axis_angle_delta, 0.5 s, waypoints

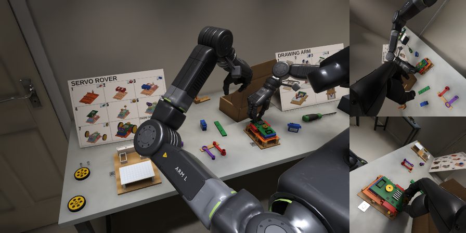R 481 -309 75, -1 0 -100, 16 99 -1, 12, tips 15 32 124, 25 59 126, 6 59 125, -10 43 56, -22 42 51. L 439 -91 301, 29 -8 -95, 26 97 0, 22, tips 15 -21 124, 16 -72 125, 6 -44 74, -10 -40 66, -22 -39 59. Base. Camera -22 424 667, 70 -42 -57, -54 -84 -4

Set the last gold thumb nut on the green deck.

right position: 0.0 0.0 0.1; rotation: 0.00 0.00 -1.00 45.1; gripper: 0.0; thumb: 0.5 3.4 -1.6; index: -0.4 -1.7 -0.8; middle: -0.1 -1.8 -1.0; ring: 0.0 0.0 0.1; little: 0.1 -0.1 0.1
left position: 0.0 0.0 0.0; rotation: 0.64 -0.77 0.02 0.4; gripper: 2.1; thumb: 0.0 0.0 0.0; index: 0.0 0.1 0.0; middle: 0.0 0.0 0.0; ring: 0.0 0.0 0.0; little: 0.0 0.0 0.0
base: 0.0 0.0 0.0
